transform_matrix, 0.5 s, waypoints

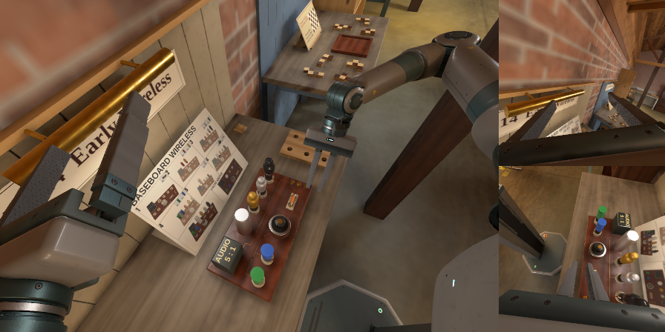R 391 -270 194, 1 51 -86, 100 -1 1, 23. L 632 34 617, 54 -84 -7, -76 -52 40, 128. Base. Camera 377 123 800, 30 -51 -81, -90 -42 -7
right matrix: 0.004 1.000 0.009 0.391 0.860 -0.008 0.511 -0.270 0.511 0.006 -0.860 0.194; gripper: 0.023
left matrix: 0.376 -0.756 0.535 0.632 0.162 -0.515 -0.842 0.034 0.912 0.403 -0.071 0.617; gripper: 0.128
base: 0.000 0.000 0.000

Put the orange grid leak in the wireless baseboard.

right matrix: 0.004 1.000 0.003 0.382 0.857 -0.005 0.515 -0.269 0.515 0.000 -0.857 0.207
